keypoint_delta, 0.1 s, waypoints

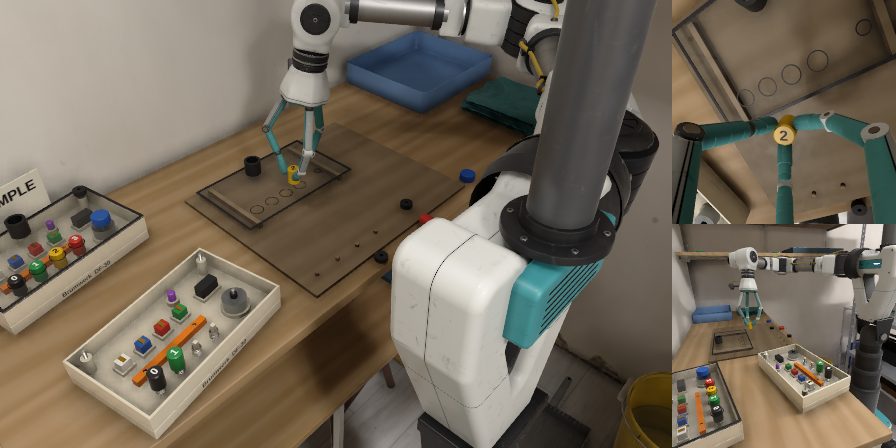R -77 604 882, -17 98 -6, 97 15 -20, 18, tips 0 -14 199, 15 8 199, -13 8 199. Base. Camera 711, 0 64 77, 100 0 0

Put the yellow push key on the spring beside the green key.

R456493418514501481487497496t500507498i490495497m509494497 B500500500
